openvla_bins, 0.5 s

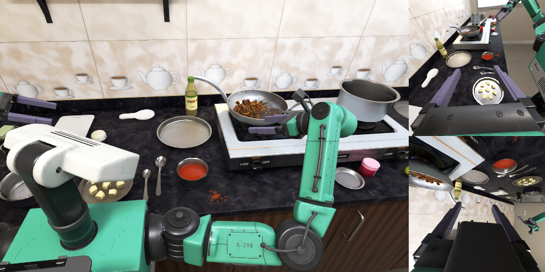R 175 -36 756, -62 -1 78, -70 44 -55, 73. L -460 -68 723, 87 15 48, 31 59 -74, 80. Camera 710, 2 -79 -61

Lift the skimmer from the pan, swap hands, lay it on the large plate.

170 127 149 161 178 93 225 128 128 128 128 128 128 255
